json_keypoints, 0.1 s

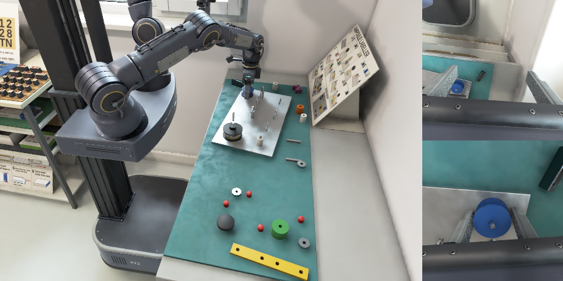R 440 278 35, 0 0 -100, 4 100 0, 58. L 233 417 282, 0 0 -100, 0 100 0, 110. Base. Camera 461 -833 714, -12 74 -66, 99 16 0
{"right": {"points": [440.9, 277.5, 155.4, 438.8, 239.0, 35.3, 442.1, 316.5, 35.5]}, "left": {"points": [233.1, 417.3, 402.0, 232.8, 482.3, 282.0, 232.8, 352.3, 282.1]}, "base": [0.0, 0.0, 0.000]}

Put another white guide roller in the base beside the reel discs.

{"right": {"points": [440.8, 277.3, 167.6, 438.5, 237.3, 47.5, 442.0, 317.8, 47.7]}, "left": {"points": [245.5, 415.4, 395.2, 245.2, 460.2, 275.2, 245.2, 370.2, 275.3]}, "base": [0.1, 0.0, 0.000]}
